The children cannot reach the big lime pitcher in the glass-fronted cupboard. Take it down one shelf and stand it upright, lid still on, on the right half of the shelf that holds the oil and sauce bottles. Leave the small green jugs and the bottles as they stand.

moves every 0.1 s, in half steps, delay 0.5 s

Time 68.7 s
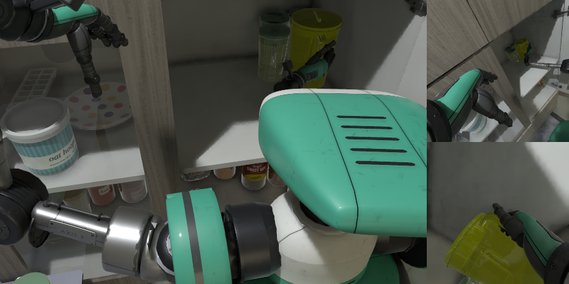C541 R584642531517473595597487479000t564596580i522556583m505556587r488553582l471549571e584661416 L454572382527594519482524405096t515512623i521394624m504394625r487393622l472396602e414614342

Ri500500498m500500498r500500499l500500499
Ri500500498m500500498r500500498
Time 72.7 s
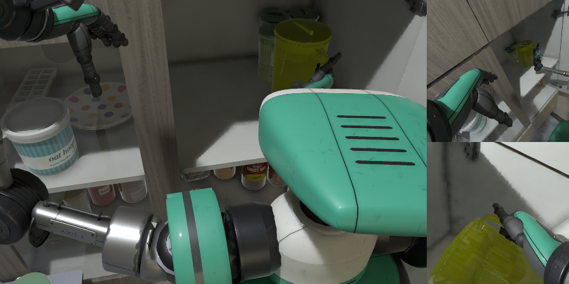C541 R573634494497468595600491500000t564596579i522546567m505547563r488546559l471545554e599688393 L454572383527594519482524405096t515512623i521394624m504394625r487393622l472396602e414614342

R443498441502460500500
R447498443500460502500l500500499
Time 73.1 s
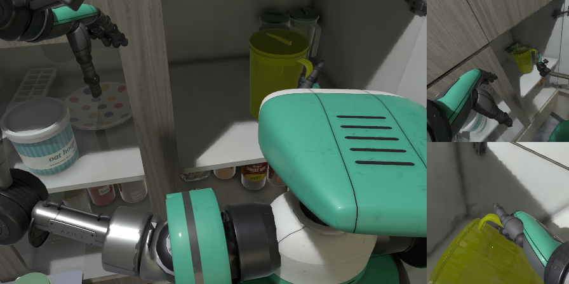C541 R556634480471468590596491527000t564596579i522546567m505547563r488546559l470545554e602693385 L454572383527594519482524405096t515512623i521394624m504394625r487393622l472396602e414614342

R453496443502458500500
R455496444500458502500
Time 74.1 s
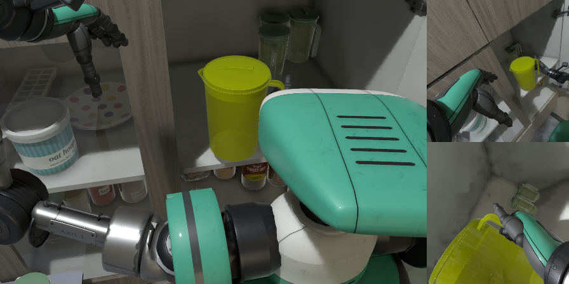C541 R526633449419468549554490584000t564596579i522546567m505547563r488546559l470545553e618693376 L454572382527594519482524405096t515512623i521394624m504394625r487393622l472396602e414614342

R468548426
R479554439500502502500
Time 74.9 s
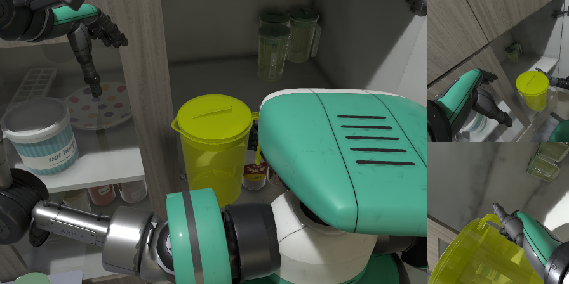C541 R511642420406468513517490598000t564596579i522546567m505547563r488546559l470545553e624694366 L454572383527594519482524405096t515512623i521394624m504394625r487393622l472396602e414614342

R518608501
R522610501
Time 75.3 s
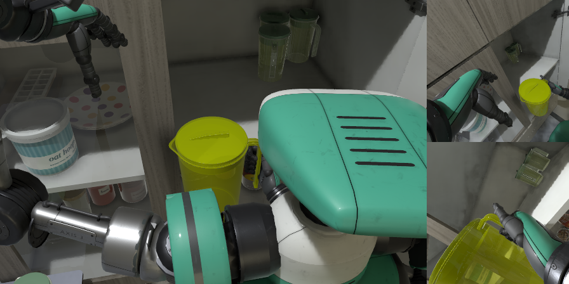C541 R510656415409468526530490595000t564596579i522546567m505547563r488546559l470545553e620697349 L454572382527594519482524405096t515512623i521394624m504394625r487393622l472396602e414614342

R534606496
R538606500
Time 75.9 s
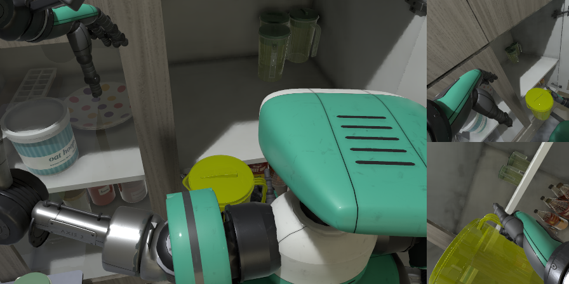C541 R517690415410468530535490593000t564596579i522546567m505547563r488546559l470545553e627694352 L454572383527594519482524405096t515512623i521394624m504394625r487393622l472396602e414614342

R542564576500516500500 L500500500
R539550588500520500500
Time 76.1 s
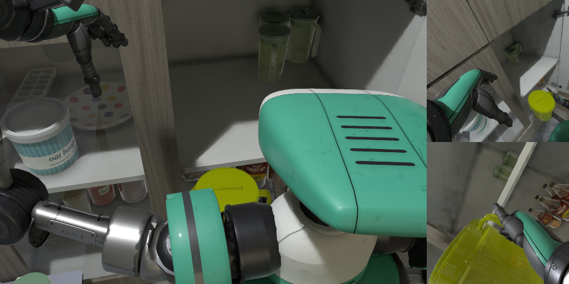C541 R521702414410468530535490593000t564596579i522546567m505547563r488546559l470545553e628694353 L454572382527594519482524405096t515512623i521394624m504394625r487393622l472396602e414614342

R535538596498522500500
R534528602498522500500
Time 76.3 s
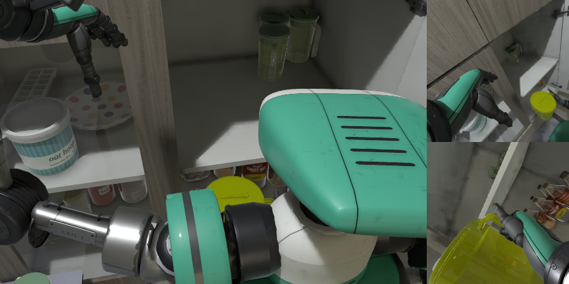C541 R526712416410468531536490593000t564596579i522546567m505547563r488546559l470545553e627694354 L454572382527594519482524405096t515512623i521394624m504394625r487393622l472396602e414614342

R532520604498522500500
R528510605498524500500
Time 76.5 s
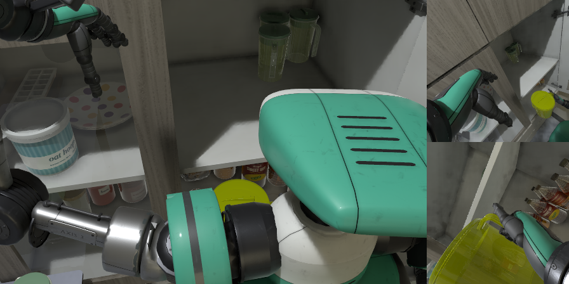C541 R531721422412467535539490591000t564596579i522546567m505547563r488546559l470545553e624695357 L454572382527594519482524405096t515512623i521394624m504394625r487393622l472396602e414614342

R526502605498524500500
R526498603498524500500
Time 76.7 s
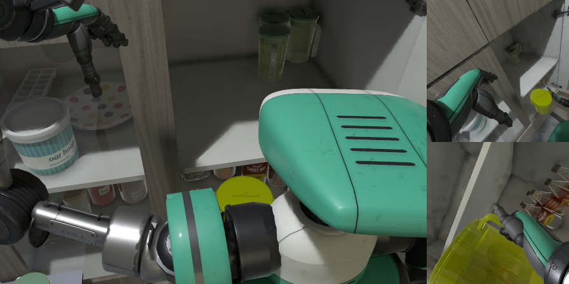C541 R535727432414467540545489589000t564596579i522546567m505547563r488546559l470545553e620697360 L454572382527594519482524405096t515512623i521394624m504394625r487393622l472396602e414614342

R525494595498522500500
R523490581498518500500
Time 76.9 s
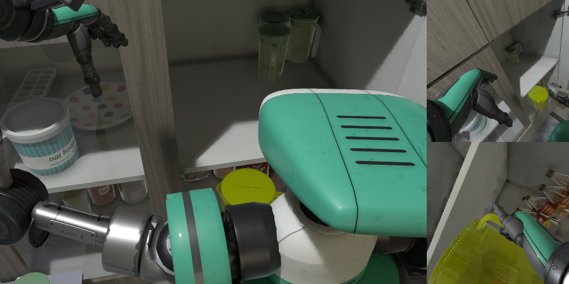C541 R539730442418467546552490585000t564596579i522546567m505547563r488546559l470545553e615698363 L454572382527594519482524405096t515512623i521394624m504394625r487393622l472396602e414614342

R520488567498516500500
R515488551498512502500
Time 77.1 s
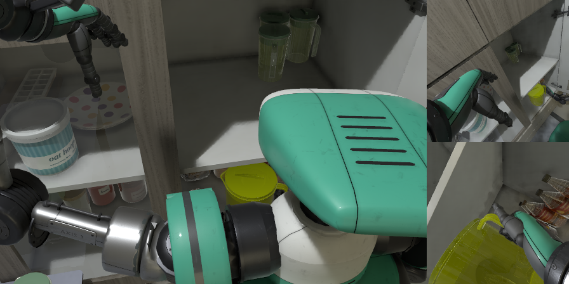C541 R542731454422467553559490580000t564596579i522546567m505547563r488546559l470545553e610698368 L454572383527594519482524405096t515512623i521394624m504394625r487393622l472396602e414614342

R510490533498508502500
R505494516
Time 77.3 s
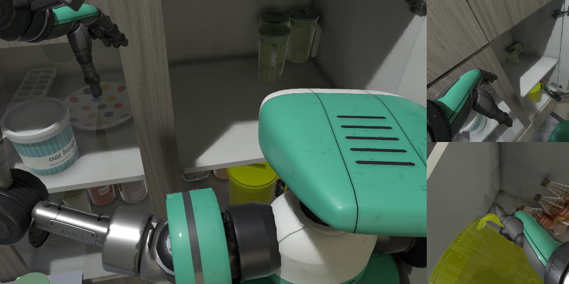C541 R546731465426467559565490575000t564596579i522546567m505547563r488546559l470545553e605698373 L454572383527594519482524405096t515512623i521394624m504394625r487393622l472396602e414614342

R502498504500502500500
hold
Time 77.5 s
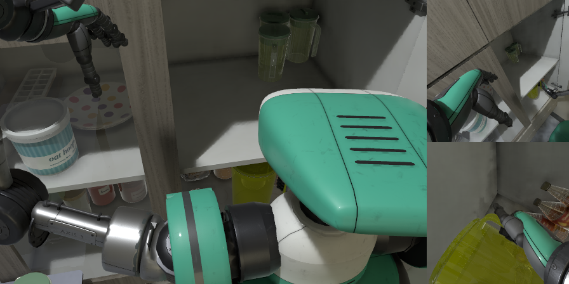C541 R548731474430468564570490571000t564596579i522546567m505547563r488546559l470545553e600697377 L454572383527594519482524405096t515512623i521394624m504394625r487393622l472396602e414614342

hold
R498500500 L500502500
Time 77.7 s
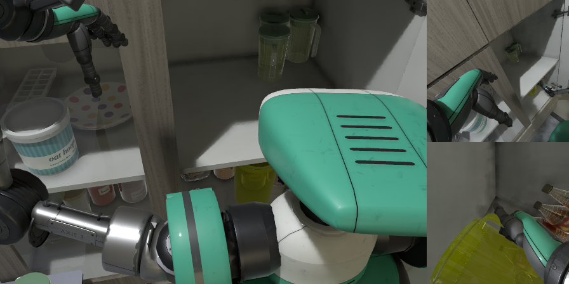C541 R550730480433468567573490568000t564596579i522546567m505547563r488546559l470545553e597696380 L454572383527594519482524405096t515512623i521394624m504394625r487393622l472396602e414614342

R498508500e494508496 L500508500e500508502
R500518500e494524492 L500518500e500518504
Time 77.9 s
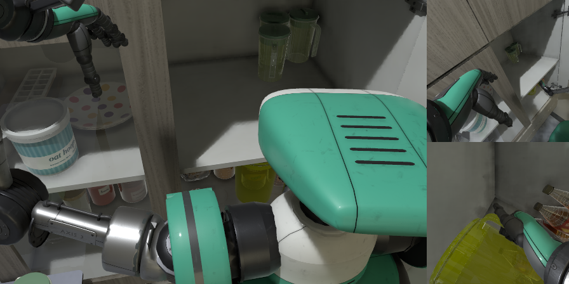C541 R551729482434468568574491567000t564596579i522546567m505547563r488546559l470545553e596695381 L454572383527594519482524405096t515512623i521394624m504394625r487393622l472396602e414614342

R502532500e497540490 L500532500e500532504
R500542500e497548490 L500542500e500542504
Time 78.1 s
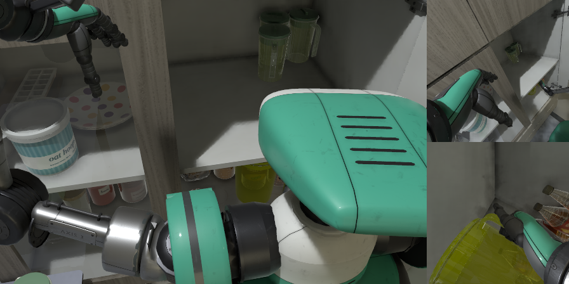C541 R551729482435468568574490566000t564596579i522546567m505547563r488546559l470545553e596695381 L454572383527594519482524405096t515512623i521394624m504394625r487393622l472396602e414614342

R498550498e492552494 L500550500e498550498
R500556500e488550499 L500554500e498552492
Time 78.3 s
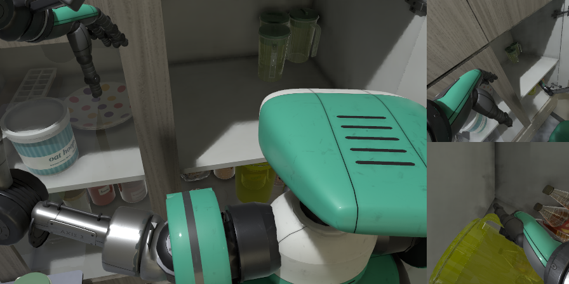C541 R551729482435468568574490566000t564596579i522546567m505547563r488546559l470545553e596695382 L454572383527594519482524405096t515512623i521394624m504394625r487393622l472396602e414614342

R500552500500500502500e492550498 L500552500e498550496
R500544500e500552494 L500546500e498546502
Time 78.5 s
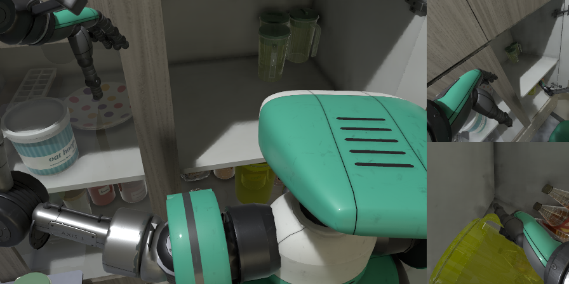C541 R551731482435468568574490566000t564596579i522546567m505547563r488546559l470545553e595697381 L454574383527594519482524405096t515512623i521394624m504394625r487393622l472396602e414615342

R500540500e506552492 L500542500e500542506
R502542500e506552494 L500542500498500500500e500542504
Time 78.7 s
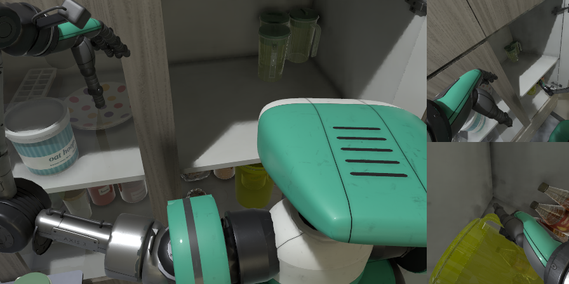C541 R551736482434468568574490566000t564596579i522546567m505547563r488546559l470545553e594702380 L454579383527594519482524405096t515512623i521394624m504394625r487393622l472396602e414620342

R500548500e500552496 L500546500e498544500
R500548500e502552494 L500546500e498546502
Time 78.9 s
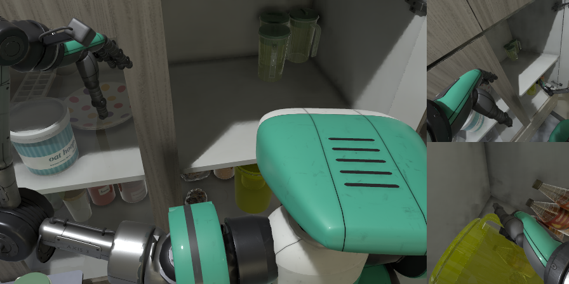C541 R551742482435468568574490566000t564596579i522546567m505547563r488546559l470545553e593707380 L454585383527594519482524405096t515512623i521394624m504394625r487393622l472396602e414626341

R500544500e504554492 L500544500e498546504
R500544498e506552492 L500546500e498546504
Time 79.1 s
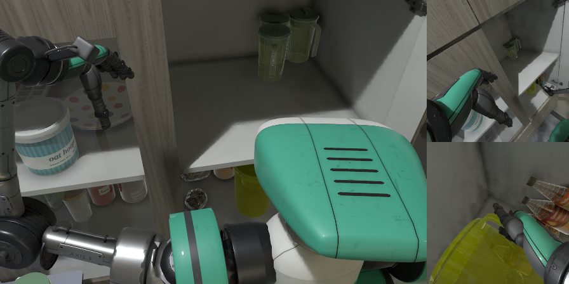C541 R551747482435468568574491566000t564596579i522546567m505547563r488546559l470545553e592712380 L454590383527594519482524405096t515512623i521394624m504394625r487393622l472396602e413631341

R500544500e504552492 L500544498e498546504
R500542500e506552492 L500542498e498544504
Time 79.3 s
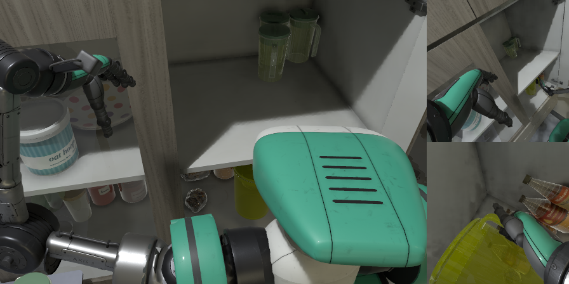C541 R551752482435468568574491566000t564596579i522546567m505547563r488546559l470545553e593718379 L454595383527594518482524405096t515512623i521394624m504394625r487393622l472396602e413635341

R500542500e504552492 L500544498e498544504
R500542500e504552492 L500544500e498544502
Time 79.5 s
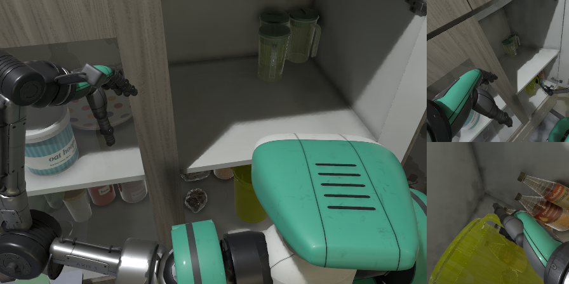C541 R551757482435468568574491566000t564596579i522546567m505547563r488546559l470545553e593724379 L454600383527595518482523404096t515512623i521394624m504394625r487393622l472396602e413640341

R500542500e504552492 L502544498e498544504
R500536500e505554488 L502538496e498540508
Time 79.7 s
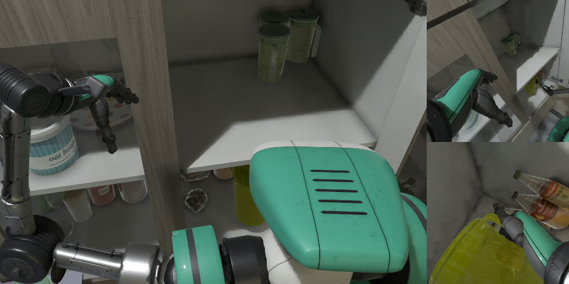C541 R551762482435468568574491566000t564596579i522546567m505547563r488546559l470545553e593729378 L454605383527595518482523404096t515512623i521394624m504394625r487393622l472396602e413645342

R500526500e509552483 L502528496e501532516
R500514500e503534488 L500516496e501520512
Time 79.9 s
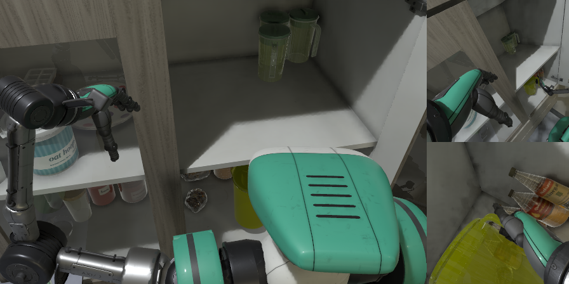C541 R551767482434468568574491567000t564596579i522546567m505547563r488546559l470545553e594735378 L454609383527595518482523404096t515512623i521394624m504394625r487393622l472396602e413650342

R500504500 L502506496502500500500
hold
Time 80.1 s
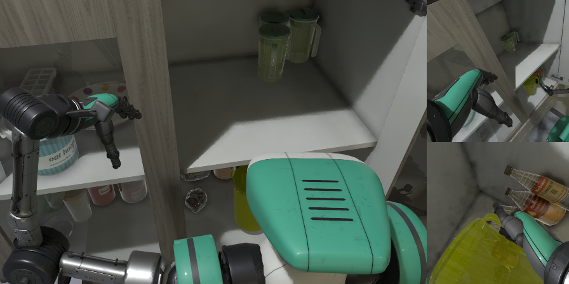C541 R551771482434468568574490566000t564596579i522546567m505547563r488546559l470545553e594740377 L454614383527595518482523404096t515512623i521394624m504394625r487393622l472396602e413655342

R500500498
hold
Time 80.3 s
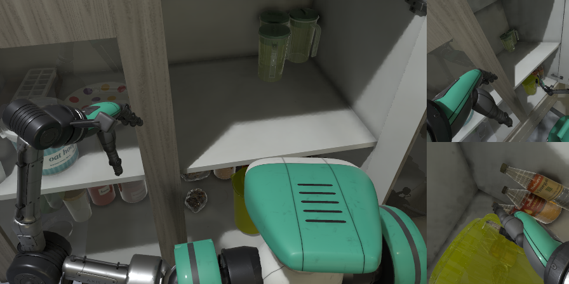C541 R551776482434468568574491567000t564596579i522546567m505547563r488546559l470545553e594746376 L454618383527595518482523405096t515512623i521394624m504394625r487393622l472396602e412659343

hold
R500502500
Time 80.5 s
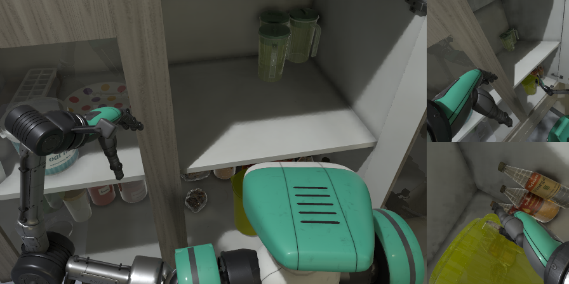C541 R551778482434468568574490567000t564596579i522546567m505547563r488546559l470545553e595751374 L454620383527595518482523404096t515512623i521394624m504394625r487393622l472396602e413661345

R500506500
R500508498
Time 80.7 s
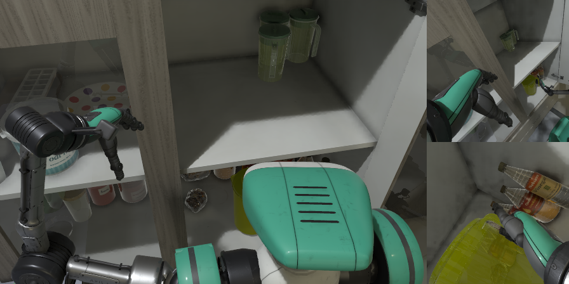C541 R551777482435468568574490566000t564596579i522546567m505547563r488546559l470545553e595751374 L454620383527594519482524405096t515512623i521394624m504394625r487393622l472396602e413661344

R500510498
R500512500
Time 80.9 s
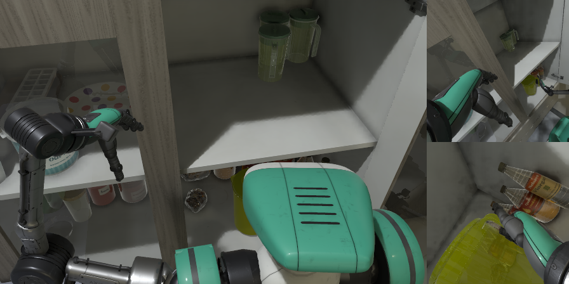C541 R551777482435468568574490566000t564596579i522546567m505547563r488546559l470545553e595750374 L454620382527594519482524405096t515512623i521394624m504394625r487393622l472396602e413661344

R500512500
R500512500
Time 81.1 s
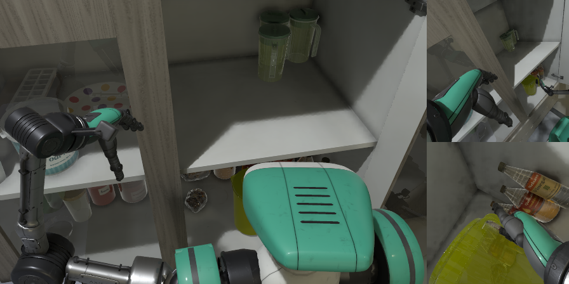C541 R551777482435468568574490566000t564596579i522546567m505547563r488546559l470545553e595750374 L454620382527594519482524405096t515512623i521394624m504394625r487393622l472396602e412661344

R500512500
R500498500
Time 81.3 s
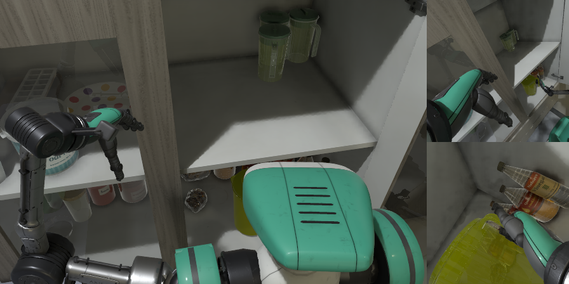C541 R551778482435468568574490566000t564596579i522546567m505547563r488546559l470545553e594750375 L454620382527594519482524405096t515512623i521394624m504394625r487393622l472396602e412661344

Ri501500497 L500500500
hold
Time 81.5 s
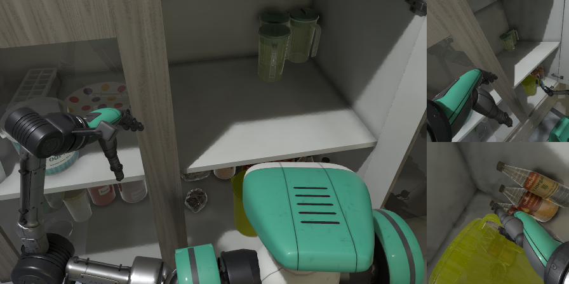C541 R551779482435468568574490566000t564596579i522546567m505547563r488546559l470545553e594750376 L454620382527594519482524405096t515512623i521394624m504394625r487393622l472396602e412661344

R500498500
Ri500500497
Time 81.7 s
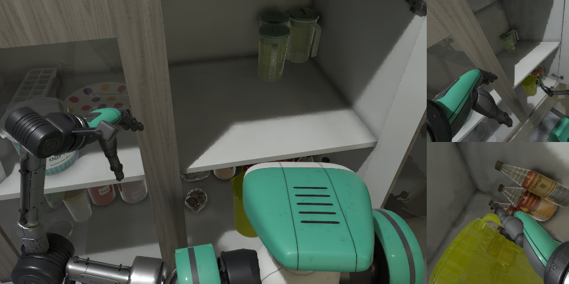C541 R551781482435468568574490566000t564596579i522546567m505547563r488546559l470545553e593750377 L454620383527594519482524405096t515512623i521394624m504394625r487393622l472396602e412661344

Rm500501497
Ri500500503m500499504r500499504l501499504
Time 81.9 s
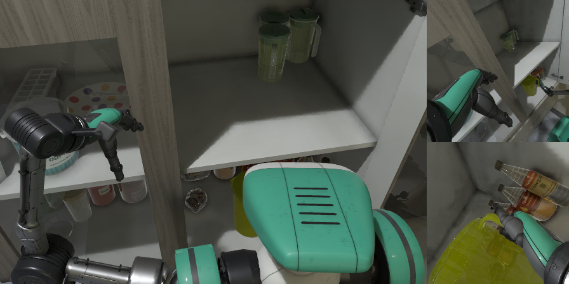C541 R551781482434468568574491567000t564596579i522546567m505547563r488546559l470545553e593750377 L454620382527594519482524405096t515512623i521394624m504394625r487393622l472396602e412661344

R500500500i500509523m500507528r500504527l501502520
Ri500524534m500527543r499522542l499516534
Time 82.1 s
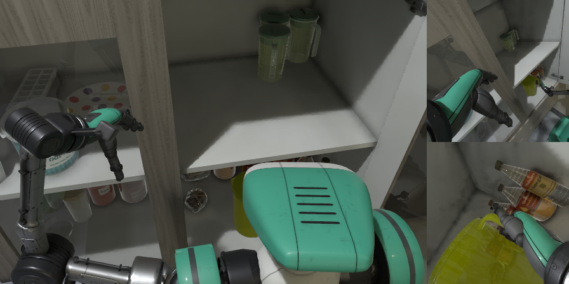C541 R551781482434468568574491566000t564596579i523545566m505547563r488546559l470545553e593750376 L454620382527594519482524405096t515512623i521394624m504394625r487393622l472396602e412661344

R500500500500500500500i501530530m499533538r499530538l497523530
Ri501523515m499526517
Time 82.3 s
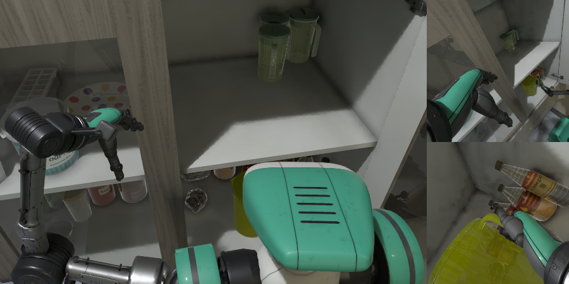C541 R551780482435468568574490566000t564596579i523545566m505547563r488546558l470545553e593750376 L454620382527594519482524405096t515512623i521394624m504394625r487393622l472396602e412661344

Ri500512505m501513506r499512506l499509505
Ri500508502m500508503r500507502l499505502
